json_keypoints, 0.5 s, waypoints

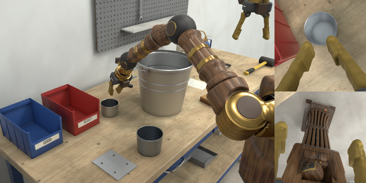R 427 63 445, 0 0 -100, 0 -100 0, 100. L 589 561 147, 46 27 -85, 50 -86 0, 22. Camera -547 551 714, 89 -7 -45, -7 -100 2
{"right": {"points": [426.7, 63.7, 565.1, 426.6, 123.2, 444.9, 426.6, 3.2, 445.4]}, "left": {"points": [534.5, 529.1, 249.0, 599.7, 543.1, 147.1, 578.6, 579.4, 147.2]}}

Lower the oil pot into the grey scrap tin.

{"right": {"points": [426.3, 63.6, 565.2, 426.2, 123.1, 445.0, 426.2, 3.1, 445.5]}, "left": {"points": [548.0, 535.1, 200.5, 614.8, 550.4, 99.7, 593.5, 586.6, 99.9]}}
